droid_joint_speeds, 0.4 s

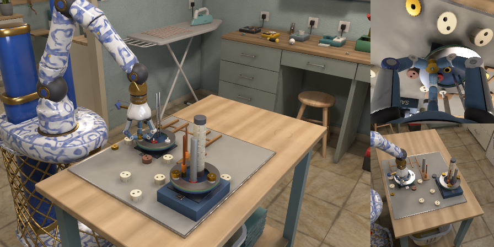R joints -22 14 -2 125 1 41 -53, 396 121 892, -1 0 -100, 31 95 -1, 20, tips 0 -18 131, 17 7 131, -14 11 131. Torso joints 487. Base. Camera 1228 -717 1538, -53 72 -45, 80 60 1

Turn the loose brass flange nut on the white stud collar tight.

[-0.03, 0.00, -0.04, 0.00, 0.01, 0.00, 0.21, 0.96, 0.000, 0.000, 0.000, 0.000, 0.000, 0.000, 0.000, 0.000, 0.000, 0.000, 0.000, 0.000, 0.000]
